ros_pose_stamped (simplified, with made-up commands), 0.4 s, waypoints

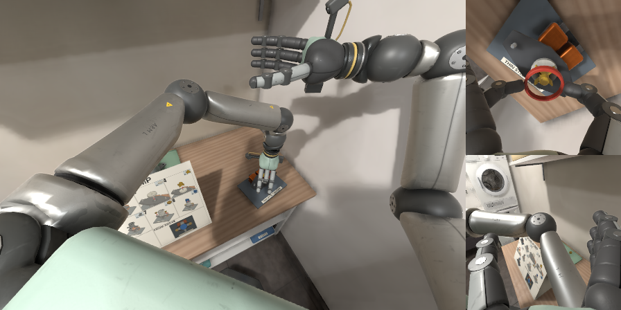R 474 86 603, -23 97 -7, 97 23 -2, 126, tips 0 -75 145, 23 74 147, 0 74 147, -23 74 147. L 577 20 109, 0 0 -100, 99 13 0, 48, tips 0 35 130, 23 -97 134, 0 -31 130, -23 -91 138. Base. Camera 130 24 734, 62 21 -76, 32 -95 0
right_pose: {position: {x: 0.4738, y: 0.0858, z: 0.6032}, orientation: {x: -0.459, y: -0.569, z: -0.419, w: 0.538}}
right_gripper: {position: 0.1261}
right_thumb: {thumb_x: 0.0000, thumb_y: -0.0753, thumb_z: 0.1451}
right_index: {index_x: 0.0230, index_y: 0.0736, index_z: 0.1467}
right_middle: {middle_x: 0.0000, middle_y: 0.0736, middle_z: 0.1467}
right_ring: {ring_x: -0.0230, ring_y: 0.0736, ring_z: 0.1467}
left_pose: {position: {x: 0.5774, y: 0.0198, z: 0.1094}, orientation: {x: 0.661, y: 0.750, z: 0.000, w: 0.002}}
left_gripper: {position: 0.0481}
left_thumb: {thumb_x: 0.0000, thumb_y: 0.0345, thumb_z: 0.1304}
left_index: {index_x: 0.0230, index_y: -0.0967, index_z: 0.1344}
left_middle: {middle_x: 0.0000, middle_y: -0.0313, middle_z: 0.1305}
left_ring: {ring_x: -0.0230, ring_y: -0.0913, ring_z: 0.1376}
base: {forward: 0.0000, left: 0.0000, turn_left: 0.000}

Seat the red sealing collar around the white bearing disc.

right_pose: {position: {x: 0.4747, y: 0.0863, z: 0.6027}, orientation: {x: -0.459, y: -0.569, z: -0.419, w: 0.538}}
left_pose: {position: {x: 0.5774, y: 0.0198, z: 0.0874}, orientation: {x: 0.661, y: 0.750, z: 0.001, w: 0.002}}
left_gripper: {position: 0.0335}
left_thumb: {thumb_x: 0.0000, thumb_y: 0.0321, thumb_z: 0.1295}
left_index: {index_x: 0.0230, index_y: -0.0966, index_z: 0.1347}
left_middle: {middle_x: 0.0000, middle_y: -0.0284, middle_z: 0.1293}
left_ring: {ring_x: -0.0230, ring_y: -0.0909, ring_z: 0.1378}
base: {forward: 0.0002, left: 0.0000, turn_left: 0.000}
